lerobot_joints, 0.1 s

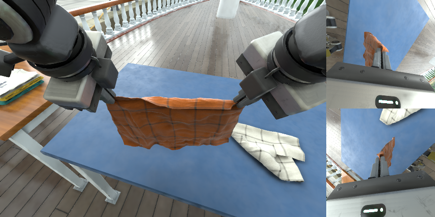R joints 104 50 -74 139 -91 100 153, 346 -155 1080, 45 1 -89, -81 -41 -41, 3. L joints 118 45 -89 137 92 -90 -2, 347 128 1081, 45 -1 -89, 89 -9 45, 3. Torso joints 400. Base. Head 2 45. Camera 121 3 1275, 71 3 -71, 4 -100 0
{"right_j1.pos": 103.7, "right_j2.pos": 50.2, "right_j3.pos": -73.8, "right_j4.pos": 139.4, "right_j5.pos": -90.8, "right_j6.pos": 99.8, "right_j7.pos": 153.4, "right_grip.pos": 3, "left_j1.pos": 118.2, "left_j2.pos": 44.7, "left_j3.pos": -89.0, "left_j4.pos": 137.4, "left_j5.pos": 92.2, "left_j6.pos": -90.3, "left_j7.pos": -2.3, "left_grip.pos": 2, "t1.pos": 400.1, "forward.pos": 0.0, "left.pos": 0.0, "turn_left.pos": 0.0, "pan.pos": 2.1, "tilt.pos": 45.1}

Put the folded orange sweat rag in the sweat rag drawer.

{"right_j1.pos": 102.3, "right_j2.pos": 50.5, "right_j3.pos": -74.9, "right_j4.pos": 139.9, "right_j5.pos": -92.5, "right_j6.pos": 99.4, "right_j7.pos": 154.4, "right_grip.pos": 5, "left_j1.pos": 116.7, "left_j2.pos": 44.7, "left_j3.pos": -90.0, "left_j4.pos": 137.7, "left_j5.pos": 90.8, "left_j6.pos": -89.9, "left_j7.pos": -1.6, "left_grip.pos": 5, "t1.pos": 400.1, "forward.pos": 0.0, "left.pos": 0.0, "turn_left.pos": 0.0, "pan.pos": 2.0, "tilt.pos": 45.1}
